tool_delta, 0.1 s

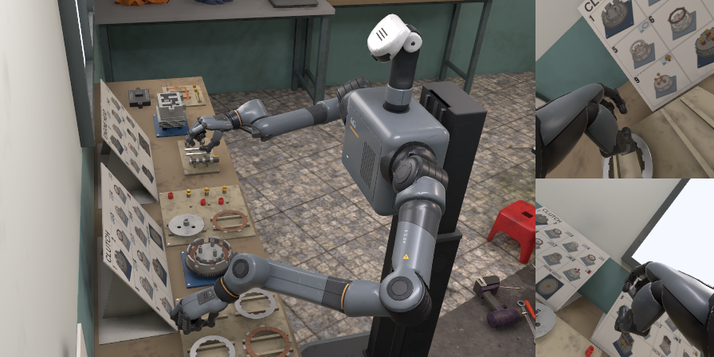R -191 953 1597, -60 75 -28, -69 -66 -30, 14, tips 17 26 108, 26 67 109, 6 44 75, -13 40 67. L -138 1093 989, -13 99 0, 96 13 26, 14, tips 17 -26 108, 26 -67 110, 6 -44 75, -13 -40 67. Base. Camera 1154, 2 55 83, 100 -4 0

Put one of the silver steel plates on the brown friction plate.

R500500500500500500501t500500500i500500501m500500500r500500500 L468496512500498495500t500501500i500499500m500500499r500500500
